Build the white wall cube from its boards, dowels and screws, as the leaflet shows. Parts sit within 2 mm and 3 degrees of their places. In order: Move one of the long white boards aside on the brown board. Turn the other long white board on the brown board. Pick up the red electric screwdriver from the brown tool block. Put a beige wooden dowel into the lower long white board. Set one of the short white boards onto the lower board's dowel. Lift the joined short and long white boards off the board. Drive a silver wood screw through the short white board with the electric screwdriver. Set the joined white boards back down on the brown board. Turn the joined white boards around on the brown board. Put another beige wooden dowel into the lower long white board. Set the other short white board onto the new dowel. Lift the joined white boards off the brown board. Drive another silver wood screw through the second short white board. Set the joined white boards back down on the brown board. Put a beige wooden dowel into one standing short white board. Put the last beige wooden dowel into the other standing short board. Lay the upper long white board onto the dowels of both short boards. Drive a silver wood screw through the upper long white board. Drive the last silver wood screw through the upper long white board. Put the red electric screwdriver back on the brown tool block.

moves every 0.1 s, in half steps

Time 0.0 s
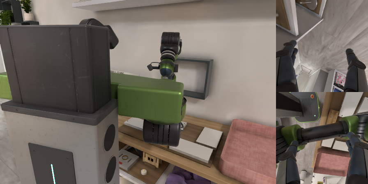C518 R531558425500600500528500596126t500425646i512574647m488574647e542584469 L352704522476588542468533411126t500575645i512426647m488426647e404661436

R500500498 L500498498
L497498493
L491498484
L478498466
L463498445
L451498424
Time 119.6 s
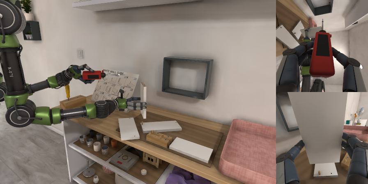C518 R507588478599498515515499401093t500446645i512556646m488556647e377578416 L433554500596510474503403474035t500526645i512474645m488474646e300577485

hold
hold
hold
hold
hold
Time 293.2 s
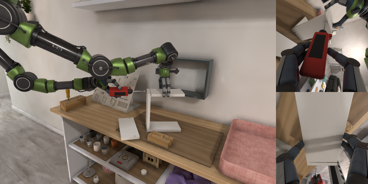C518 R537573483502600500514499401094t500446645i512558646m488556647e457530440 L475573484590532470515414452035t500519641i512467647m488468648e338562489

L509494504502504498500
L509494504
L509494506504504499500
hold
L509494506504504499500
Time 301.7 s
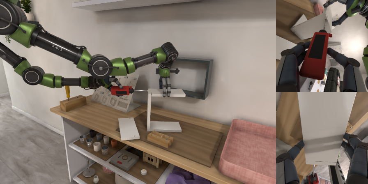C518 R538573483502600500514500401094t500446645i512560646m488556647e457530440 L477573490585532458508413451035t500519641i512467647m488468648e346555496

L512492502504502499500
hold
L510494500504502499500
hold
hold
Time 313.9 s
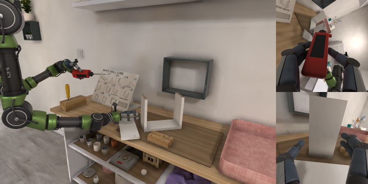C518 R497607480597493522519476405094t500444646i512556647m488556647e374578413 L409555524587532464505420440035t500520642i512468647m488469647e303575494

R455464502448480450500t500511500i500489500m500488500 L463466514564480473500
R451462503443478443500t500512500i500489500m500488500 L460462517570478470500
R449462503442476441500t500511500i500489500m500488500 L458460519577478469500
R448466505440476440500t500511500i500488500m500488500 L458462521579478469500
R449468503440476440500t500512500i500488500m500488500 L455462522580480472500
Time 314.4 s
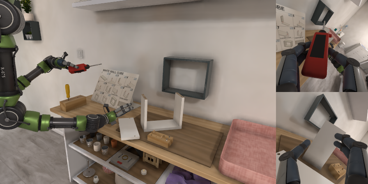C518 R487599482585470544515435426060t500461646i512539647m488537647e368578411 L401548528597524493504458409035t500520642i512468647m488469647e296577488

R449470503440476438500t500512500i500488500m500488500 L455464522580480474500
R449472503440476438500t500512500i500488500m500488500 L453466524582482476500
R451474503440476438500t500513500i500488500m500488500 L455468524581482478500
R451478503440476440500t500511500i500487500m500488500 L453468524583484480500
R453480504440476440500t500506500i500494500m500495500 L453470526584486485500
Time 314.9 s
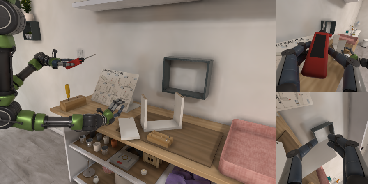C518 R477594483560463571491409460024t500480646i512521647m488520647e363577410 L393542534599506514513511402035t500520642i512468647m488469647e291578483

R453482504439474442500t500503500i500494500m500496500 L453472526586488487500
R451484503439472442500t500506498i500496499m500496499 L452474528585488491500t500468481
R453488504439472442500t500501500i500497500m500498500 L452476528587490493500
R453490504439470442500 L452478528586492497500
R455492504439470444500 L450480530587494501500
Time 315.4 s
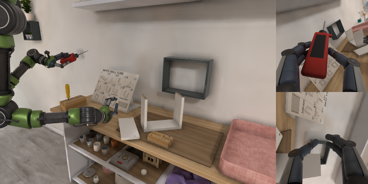C518 R467592485532480593458410495018t500482646i512517647m488517647e359576410 L383537540598490519522563426035t500520641i512468647m488469647e288578480

R455494504439468444500t500499500 L450482532587494503500
R455496504439466446500 L450482532586496507500
R454498506439464446500 L450484532585498511500
R454500506440462449500 L450486532585500515500
R454502506440460449500 L452490532584500519500
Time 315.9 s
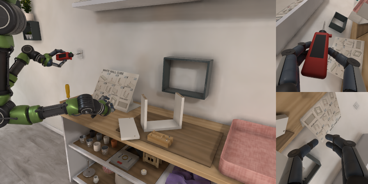C518 R457592487507514599426434514019t500482645i512517647m488517647e358576410 L373534547598486513517595474035t500520641i512468647m488469647e289578481

R454506508440458451500 L452492530583502523500
R454508508440456451500 L450494532583504527500
R454510508442454451500 L450494532580506531500
R454512508443452453500 L450498532579508535500
R454516510443450455500 L450500532576510538500
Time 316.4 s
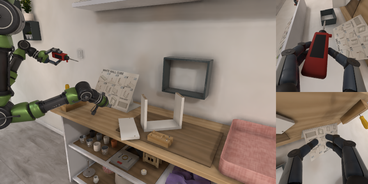C518 R448596488489553584406468508019t500482645i512517647m488517647e360576407 L364534553600500505498596530035t500520641i512468647m488469647e290578487

R454518510443448455500 L450502532574512542500
R454522510443446457500 L449504534571514545500
R454522510445446458500 L448506531568516549500
R453526512444444460500 L447508533566518552500
R453528512446444462500 L447512533563520556500
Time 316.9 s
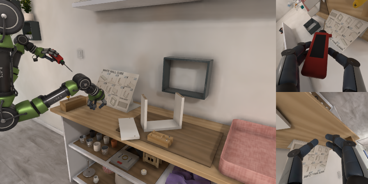C518 R438601490484585551403495478019t500482645i512517647m488517647e365577405 L354536560595531501477566572035t500520641i512468647m488469647e292576496

R453532512446442464500 L447516533558522561500
R453534512445442466500 L447518533553524564500
R455536512445442466500 L447522533547528567500
R457536511449446468500 L447526535541530568500
R464530510458456474500 L449530534532530569500
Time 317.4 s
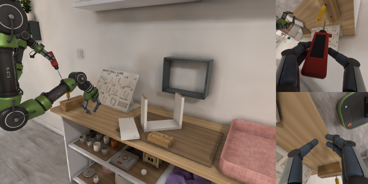C518 R430609491495599511418502443019t500482645i512517647m488517647e372578406 L343542567572569503472525593035t500520641i512468647m488469647e295573506

R473522505469468482500 L452530532525530565500
L461524524518526556500
R492504499492490497500 L471518517511518543500
L484508509506512525500
hold
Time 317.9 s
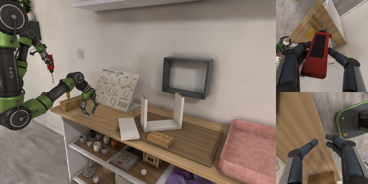C518 R427611492500600500425500434019t500482645i512517647m488517647e374578407 L336547572547588502481508598035t500520641i512468647m488469647e299571512

R498500500500500500500
hold
hold
R500498498
hold
hold
L501498496
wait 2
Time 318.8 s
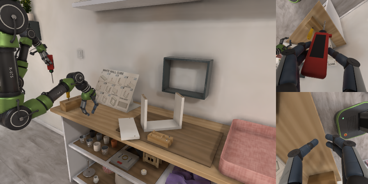C518 R427611492500600500425500434019t500482645i512517647m488517647e374578407 L336547572546589502482507598035t500520641i512468647m488469647e299571513

Lt500467481i500533490m500532490
hold
hold
R498494498 L499492496
R498482498e500482500 L499478496e500482500
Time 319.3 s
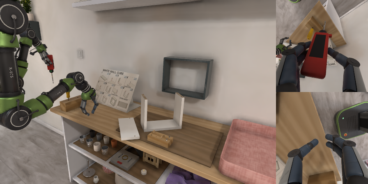C518 R427611492500600500425500434019t500482645i512517647m488517647e374578407 L336547572546589502482507598035t500520641i512468648m488468648e299571512

R500462498e500464502 L499460496e502464500
R500444498e502448502 L500442498e502446502
R500438498e502442502 L498436498e501440504
R498440498e500442502 L498438498e502442500
R498454498e500450500 L498452498e499452496
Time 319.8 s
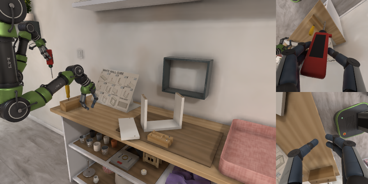C518 R427600492500600500425500434019t500482645i512517647m488517647e374569407 L336536572546589502482507598035t500520641i512467648m488468648e299561513

hold
hold
R500496498
hold
hold
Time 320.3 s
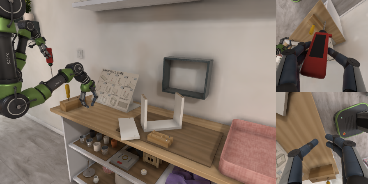C518 R427598492500600500425500434019t500482645i512517647m488517647e374565407 L336534572546589502482507598035t500520641i512467648m488468648e299558512

hold
hold
B500497500
B500490500
B500481500
L505494493502498500500 B500471500
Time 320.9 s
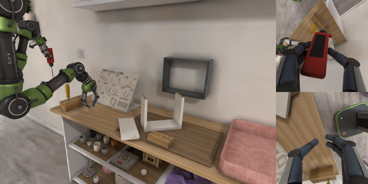C518 R431598490500600499425500434019t500482645i512517647m488517647e377565405 L339535570547588502482508598035t500520641i512468648m488468648e302558510

B501462500
B501454501
B501447501
B500441501
B500436500
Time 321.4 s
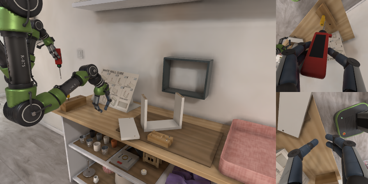C518 R453598475500600499425500433019t500482645i512517647m488517647e398565392 L362534555547588503481507598035t500520641i512467648m488468648e323558496

B500432500
B501429501
B501427501
B501427501
B501429501
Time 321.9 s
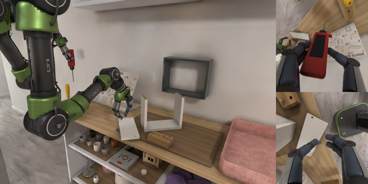C518 R485598454500600500426500433019t500482645i512517647m488517647e428565372 L393534534546589503480507598035t500520641i512467648m488468648e353558476

L498496498 B501431501
B500435500
B500440500
B500446500
B501452501
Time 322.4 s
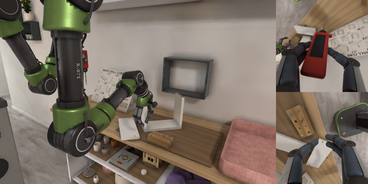C518 R511598437500600500426500433019t500482645i512517647m488517647e456565354 L419534516546589503480507598035t500520641i512467648m488468648e380558458

B501460501
B501469500
B500479500
B500488500
hold
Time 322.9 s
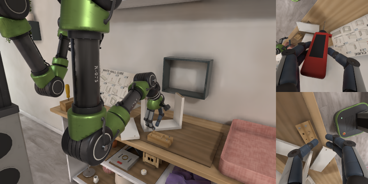C518 R522598430500600500426500433019t500482645i512517647m488517647e468565346 L430534510546589503480507598035t500520641i512467648m488468648e392558450

hold
hold
hold
hold
hold
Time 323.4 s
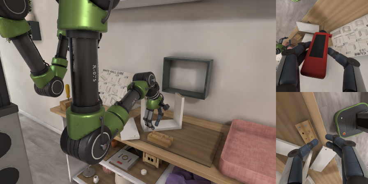C518 R521598431500600500426500433019t500482645i512517647m488517647e468565346 L429534510546588503480507598035t500520641i512467648m488468648e393558450

hold
hold
hold
R508510510
R518522524
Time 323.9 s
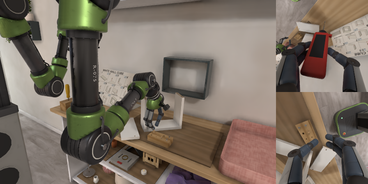C518 R521599431500600500426500433019t500482645i512517647m488517647e468565346 L429534510547588503480507598035t500520641i512467648m488468648e393558450

R537542545
R548556559
R550556562
R540546550
R523528531
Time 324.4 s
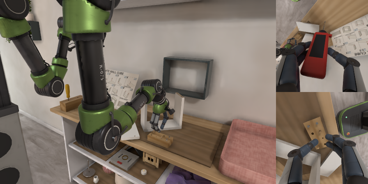C518 R530609442500600499426499433019t500482645i512517647m488517647e474565356 L429534510546589503480507598035t500520641i512467648m488468648e393558450

hold
hold
R500500498 Lt500467480i500534489
hold
hold
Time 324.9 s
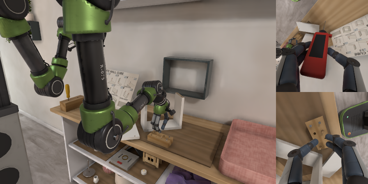C518 R531610443500600500426500433019t500482645i512517647m488517647e475565358 L429534510546588503480507598035t500519641i512467648m488468648e393558450

hold
hold
R501500496
hold
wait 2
R506506491
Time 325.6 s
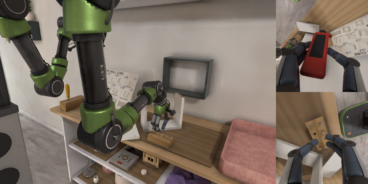C518 R531610443500600500426500433019t500482645i512517647m488517647e475565357 L429534510546588503480507598035t500519641i512467648m488468648e393558450

R509512483
R515524474
R515532472502502500500
R512532476
R506526487
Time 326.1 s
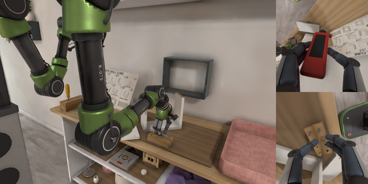C518 R533615439500600500425500434019t500482645i512517647m488517647e473565355 L429534510546588503480507598035t500519641i512467648m488468648e393558450

R501516492
hold
hold
R500500498
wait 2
R498502500
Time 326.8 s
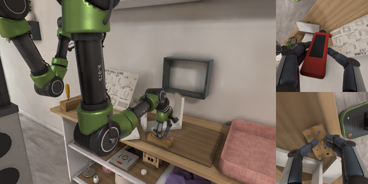C518 R534617439500600500425500434019t500482645i512517647m488517647e473565355 L429534510546588503480507598035t500519641i512467648m488468648e393558450

R498506500500500498500
R498510500
R498510498
R498508498
hold
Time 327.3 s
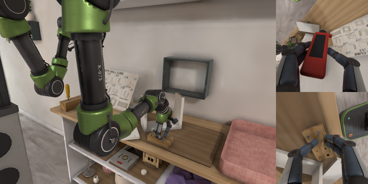C518 R534619439500600500425501434019t500482645i512517647m488517647e473565354 L429534510546588503480507598035t500519641i512467648m488468648e393558450

hold
hold
hold
Rt500505500i500494500m500495500
hold
Rt500505500i500494500m500495500
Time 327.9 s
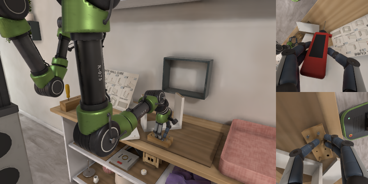C518 R533619439500600500425501434011t500486645i512513647m488514647e473565354 L429534510546588503480507598035t500519641i512467648m488468648e393558450

Rt500505500m500495500
Rt500505500i500499499m500495500
Rt500505500m500494500
Rt500505500m500494500
Rt500502499i500498500m500498499
